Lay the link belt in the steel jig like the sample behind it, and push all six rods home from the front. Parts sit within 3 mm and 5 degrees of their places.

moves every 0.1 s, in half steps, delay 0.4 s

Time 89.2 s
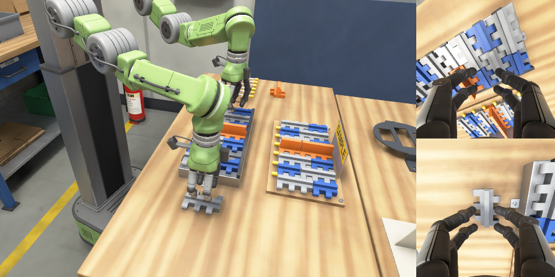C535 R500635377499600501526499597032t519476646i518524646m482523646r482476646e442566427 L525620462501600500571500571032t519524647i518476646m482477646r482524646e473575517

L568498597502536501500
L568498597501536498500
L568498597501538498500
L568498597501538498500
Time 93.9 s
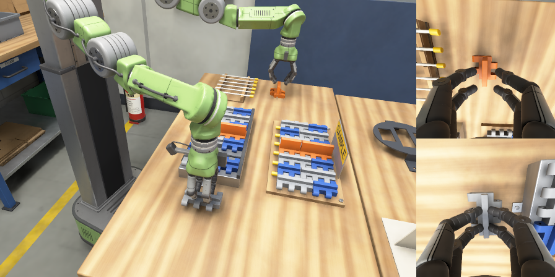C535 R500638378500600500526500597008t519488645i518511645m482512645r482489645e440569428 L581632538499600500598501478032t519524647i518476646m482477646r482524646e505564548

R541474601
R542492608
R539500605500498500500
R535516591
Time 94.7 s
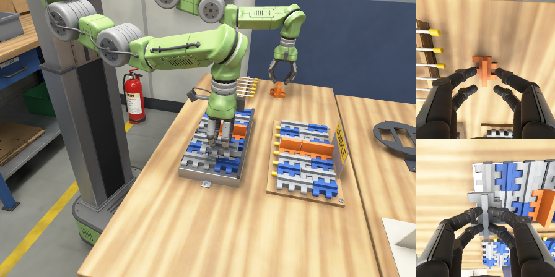C535 R512618407500600499525501597008t519488645i518511645m482512645r482489645e443568442 L581632538499600500598501478032t519524647i518476646m482477646r482524646e505564548

R498506499
hold
hold
hold
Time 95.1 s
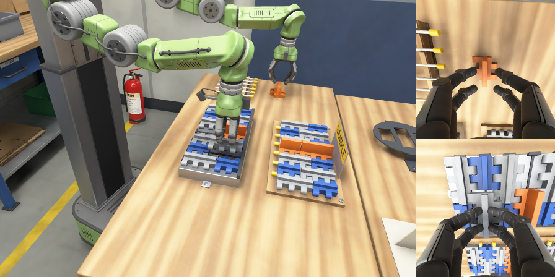C535 R516626418499600500524501597008t519488645i518511645m482512645r482489645e445570447 L581632538499600500598501478032t519524647i518476646m482477646r482524646e505564548

hold
R496504500
R496512500
R496516500499500502500
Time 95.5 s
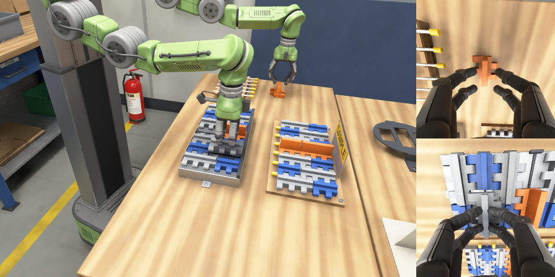C535 R517627418500600500524500597008t519488645i518511645m482512645r482489645e445571447 L581632538499600500598501478032t519524647i518476646m482477646r482524646e505564548

R497516501
R497516501
R497516501
R497514501
R496512500
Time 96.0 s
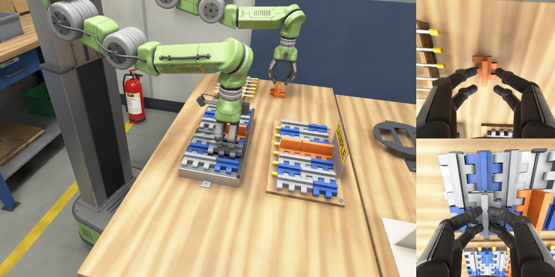C535 R516630418499600500524501597008t519488645i518511645m482512645r482489645e445571447 L581632538499600500598501478032t519524647i518476646m482477646r482524646e505564548

R496506498
hold
hold
Rt500504498i500494498m500493497r500507497 L496514503t500495500i500505500m500504500r500496500
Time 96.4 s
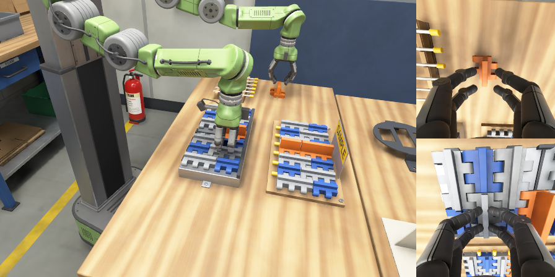C535 R516633418499600499524501597008t519488645i518511645m482512645r482489645e445572448 L581632538499600500598501478032t519524647i518476646m482477646r482524646e505564548

R497498501t500501500i500499500m500499500r500501500 L495528506501500498500
Rt500499500i500501500m500501500r500499500 L495532506t500495500i500505500
R498496499t500498500i500502500m500502500r500499500 L496526503t500495500i500505500m500504500r500496500
R496486498t500498500i500502500m500502500r500498500 L497514501t500495500i500505500m500504500r500496500
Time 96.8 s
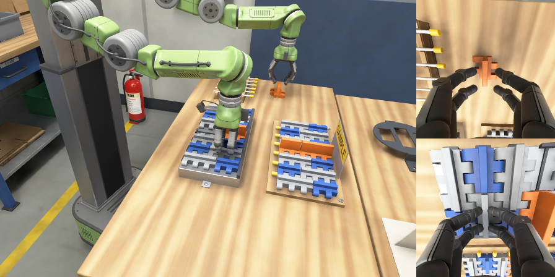C535 R516634418499600499524501597008t519488645i518511645m482511645r482488645e445573448 L581632538500600500598500478031t519524647i518476646m482477646r482524646e505564547

R496472500t500497500i500503500m500503500r500498500 Lt500495500i500505500r500496500
R497466501t500492500i500508500m500508500r500491500 Lt500495500i500505500m500504500r500496500
R497468501i500508501m500509501r500491501 Lt500495500i500505500m500504500r500496500
R497480501t500494501i500507501 Lt500495500i500505500r500496500
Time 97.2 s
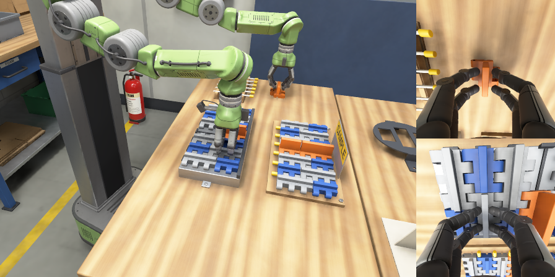C535 R516634418499600499524501597012t519486646i518513645m482513646r482486646e445573448 L581639539500600500598500479018t519517647i518483647m482481646r482519646e505566548

Ri500504501m500504501 Lt500501500i500500499m500504501r500496501
R496498498r500498500 Lt500501499i500500499m500504500r500496500
L496498498t500497499i500503499m500501500r500499500
Ri500501500 Lt500492498i500510497m500506497r500493497
